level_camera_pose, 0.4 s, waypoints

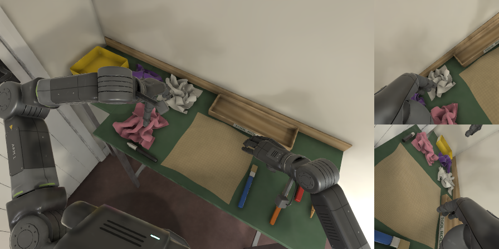R 269 676 286, 13 94 31, -75 -11 65, 96, tips 15 -12 123, 21 106 124, 4 106 125, -13 107 122, -28 104 102. L -71 544 388, 0 100 0, -49 0 -87, 96, tips 15 12 123, 21 -106 124, 4 -106 125, -13 -107 122, -28 -104 102. Base. Camera 775, 3 85 52, 100 -4 0
R567669322513594531425489565096t500500500i500500500m500500500r500500500l500500500 L482636347500600500451500413096t500500500i500500500m500500500r500500500l500500500 B500500500

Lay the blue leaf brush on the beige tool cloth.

R561664304500600500412500547096
